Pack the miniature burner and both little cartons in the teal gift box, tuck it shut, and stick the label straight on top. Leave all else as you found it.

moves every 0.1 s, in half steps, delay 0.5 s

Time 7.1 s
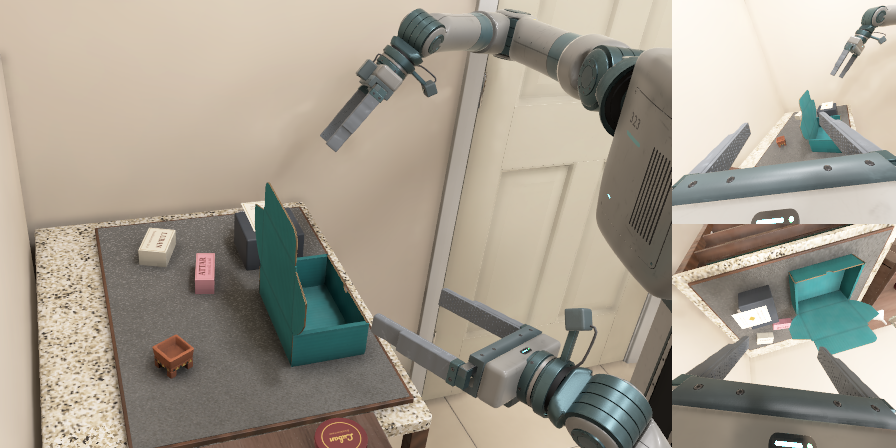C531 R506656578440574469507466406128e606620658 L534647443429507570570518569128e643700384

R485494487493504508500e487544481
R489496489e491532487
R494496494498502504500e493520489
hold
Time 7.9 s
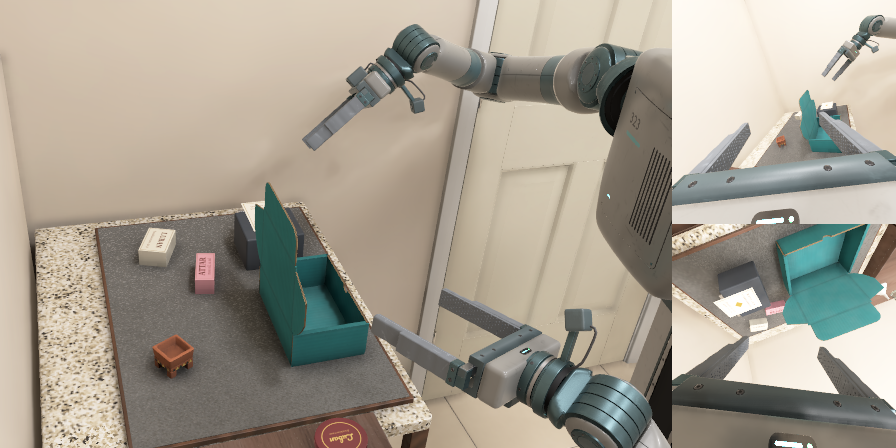C531 R498655573430563467505458409128e601643651 L534647443429507570570518569128e643700384

hold
hold
R504496498
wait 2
R482504499508490501500 L477514512496500496500
R458514499516478499500 L450532526493500489500
R430524499526462498500 L421550542485500479500
R414530498534450498500 L404560549482500473500
R406530493538440501500 L396566553476498468500
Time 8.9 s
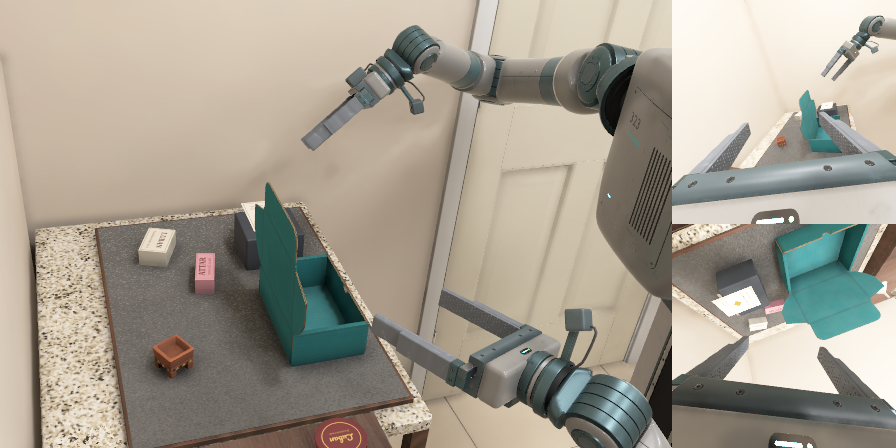C531 R498655572429563467505458409128e600644650 L534647443429507570570518569128e643700385

R405530487538436503500 L396568553476498466500
R407528481536434503500 L398568555474498466500
R408530475534432504460 L398568555475498464500
R412536468532430506460 L398568555475498464500e356466550
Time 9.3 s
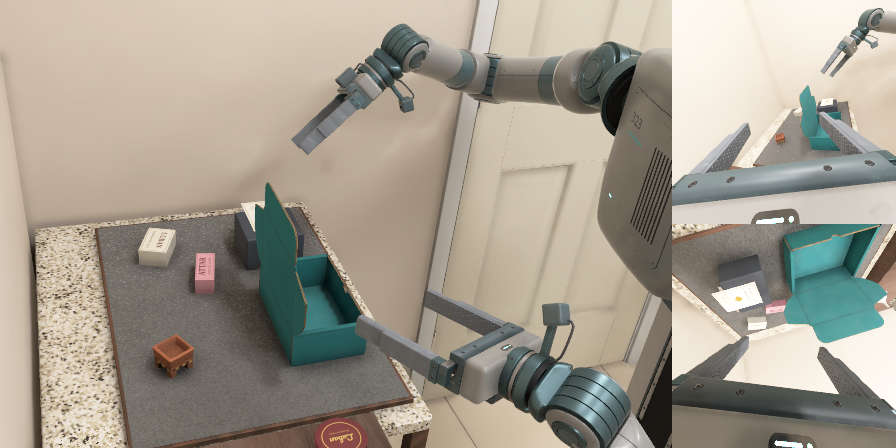C531 R492656572433565465514465408128e595643649 L528651447430513570571517568128e635700386

R417546460530430506460 L398568555474496466460
R427558457526428508472 L400568555474496466460
R439570456524428508500 L400566555474496466460
R453582457519428509500 L402566555474496466479
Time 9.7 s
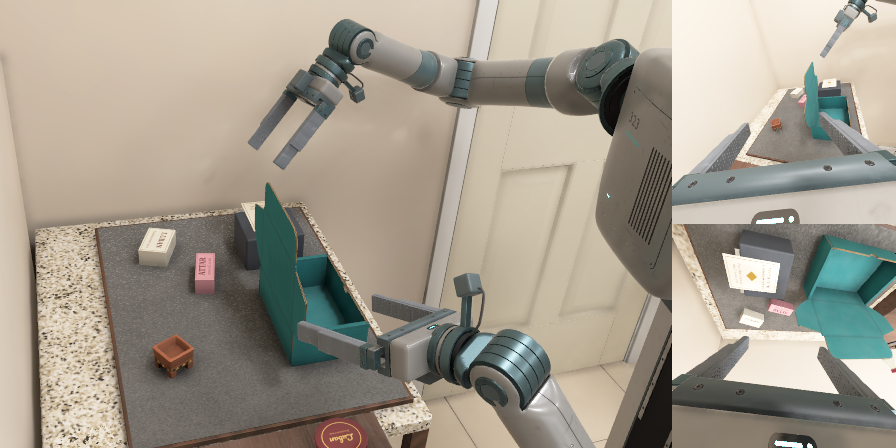C531 R476662571447574458545483412128e579644642 L511662456434534567573512567128e613698389

R465590457517428509500 L402566555472496466500
R475594462515428511500 L402566555472496468500e386432584
R482594467511430511500 L402564555474496468500
R488586473509436511500 L402564557476496472500
